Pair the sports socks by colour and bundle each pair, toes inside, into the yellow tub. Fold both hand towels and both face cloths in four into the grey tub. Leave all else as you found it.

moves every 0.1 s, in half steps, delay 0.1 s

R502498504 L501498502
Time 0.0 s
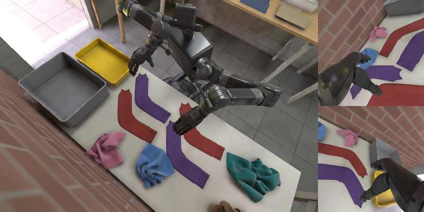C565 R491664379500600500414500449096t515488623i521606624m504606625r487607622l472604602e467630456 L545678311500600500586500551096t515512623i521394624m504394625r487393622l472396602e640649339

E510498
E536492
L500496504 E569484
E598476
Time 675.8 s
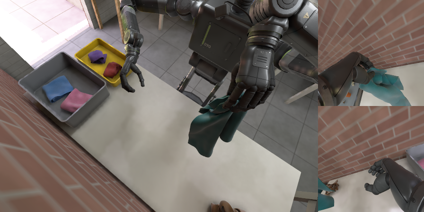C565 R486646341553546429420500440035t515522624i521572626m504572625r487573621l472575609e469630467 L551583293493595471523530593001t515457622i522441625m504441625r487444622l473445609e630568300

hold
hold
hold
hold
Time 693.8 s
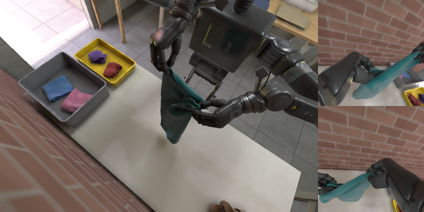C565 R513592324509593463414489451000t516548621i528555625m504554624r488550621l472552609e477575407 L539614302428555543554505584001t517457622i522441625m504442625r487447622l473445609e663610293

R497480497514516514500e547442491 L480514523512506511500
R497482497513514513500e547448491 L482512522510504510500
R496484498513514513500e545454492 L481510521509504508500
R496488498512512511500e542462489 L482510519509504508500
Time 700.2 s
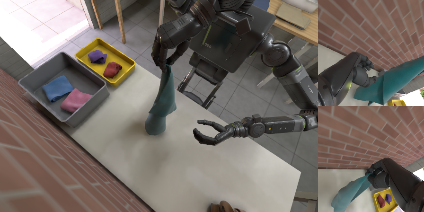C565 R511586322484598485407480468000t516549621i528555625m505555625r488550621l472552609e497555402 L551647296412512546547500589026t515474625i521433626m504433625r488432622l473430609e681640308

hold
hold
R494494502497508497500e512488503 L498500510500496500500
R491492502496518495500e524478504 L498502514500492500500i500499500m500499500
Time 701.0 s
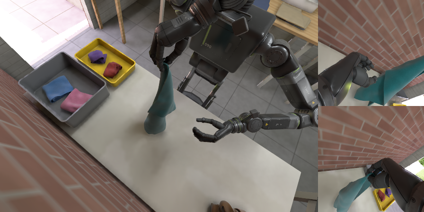C565 R510585322486598484403483481000t516549621i528555625m505555625r488550621l472552609e502551403 L551648298409512540540500592027t515474625i521432626m504432625r488432622l473430609e681647312

R490492500495522497500e513498487 L495504517500488500500e495532517
R490492500495522497500e513498487 L497504515500488500500
R490492500495522497500e514498486 L497504515500488500500
R490490500496522495500e520494489 L497504515500488500500i500499500m500499500
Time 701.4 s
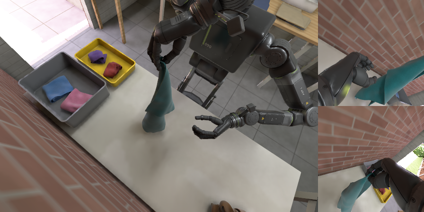C565 R508583321486597483401485498000t516549621i528554625m505555625r488550621l472552609e505550401 L551649301406512532532500595028t515475625i521432626m504432625r488431622l473429609e680654316

R492490499495522497500e521494491 L498502517500488500500
R491490502495522497500e518496491 L500502516500488500500t500501500r500499500
R491490502495522497500e521494491 L498504517500488500500
R490490500495522497500e528490493 L497504515500488500500l500499500
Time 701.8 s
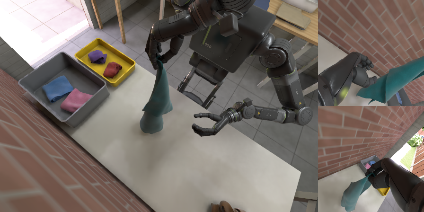C565 R506582321486597482402488514000t516549621i528554625m505555625r488550621l472552609e509549399 L551650303403512523523500597029t515475625i521431626m504431625r488431622l473429609e678661320

R490490500493522498500e525494490 L495502517500488500500
R490490500493522498500e518500488 L497504515500490500500i500499500m500499500
R490490500493522498500 L498504517499490498500
R490490500494522499500 L497504515499488498500t500501500r500499500l500499500
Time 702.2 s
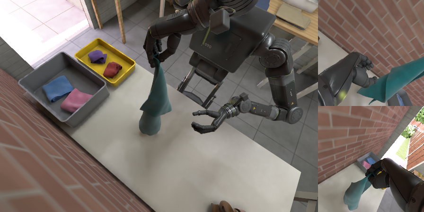C565 R505580320485597480405491530000t516549621i528554625m504555625r488550621l472552609e514548397 L550651306402512515515500599030t515476625i521431626m504431625r488430622l473428609e675668325

R490492500494522499500 L495504517500488500500
R492492499493522498500 L497504515500488500500
R490492500493522498500 L497502515500488500500
R491492502494522499500e517502483 L497502515500488500500i500499500m500499500
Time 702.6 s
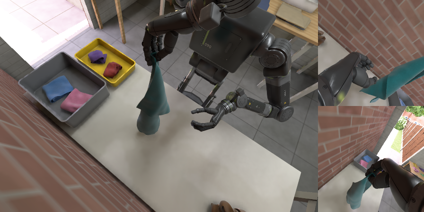C565 R503578320483596478411494545000t516549621i528554625m504555625r488550621l472552609e516549394 L550652308401512507507500600032t515477625i521430626m504430625r488429622l473427609e671675330

R491492502493522501500e526498487 L497504515500488500500
R493490501493524501500e530498486 L497504515500488500500t500501500l500499500
R492490499494522499500e532498485 L497504515498488501500
R490490500494522499500e533498484 L495506517498488501500r500499500
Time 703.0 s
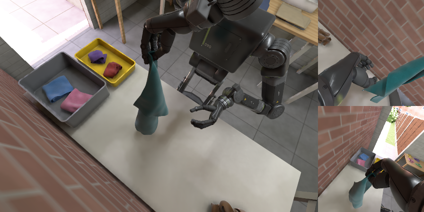C565 R501577319479595477419497559000t516549621i528554625m504555625r488550621l472552609e521549391 L549653311401512498498500600033t515477625i521429626m504429625r488429622l473427609e667681337

R490492500493522501500e534502485 L494506515500488500500
R490492500493522501500e535504482 L494504515500490500500
R493492501496514501500 L498502510500494500500
hold
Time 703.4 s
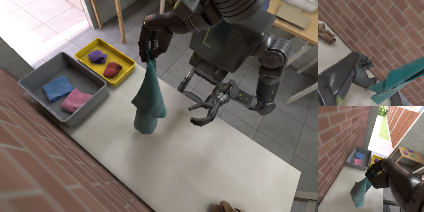C565 R499575319476594477430500571000t515549621i528554625m504555625r488550621l472552609e528550388 L549654313401512490490500599033t515477625i521429626m504429625r488428622l473426609e662686344

hold
hold
hold
hold
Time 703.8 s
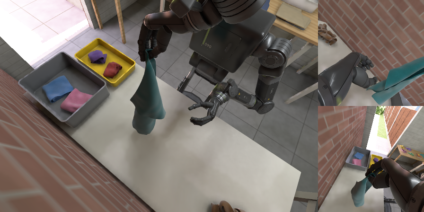C565 R499575319475594477432500573000t515549621i528554625m504555625r488550621l472552609e529550387 L549654313401512489489500599033t515477625i521429626m504429625r488428622l473426609e661687346

hold
hold
hold
hold
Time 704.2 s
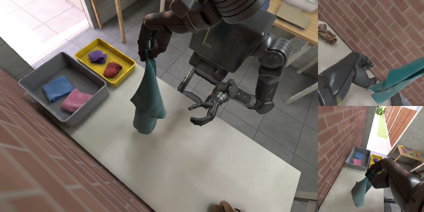C565 R499575319475594477432500573000t515549621i528554625m504555625r488550621l472552609e529550387 L549654313401512489489500599033t515477625i521429626m504429625r488428622l473426609e661687346

hold
hold
hold
hold
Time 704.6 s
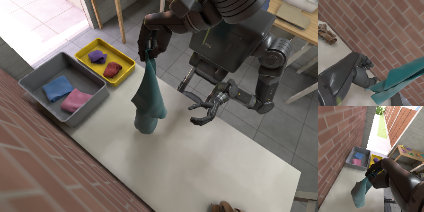C565 R499575319475594477431500573000t515549621i528554625m504555625r488550621l472552609e529550387 L549654313401512489489500599033t515477625i521429626m504429625r488428622l473426609e661687346

hold
hold
hold
hold
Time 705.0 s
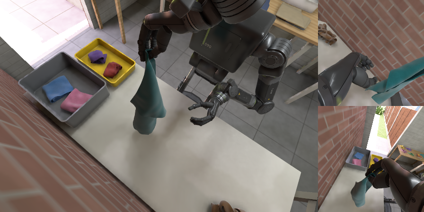C565 R499575319475594477431500573000t515549621i528554625m504555625r488550621l472552609e529550387 L549654313401512489489500599033t515477625i521429626m504429625r488428622l473426609e661687346

hold
hold
hold
R499500506500486500500 L497494500500504500500
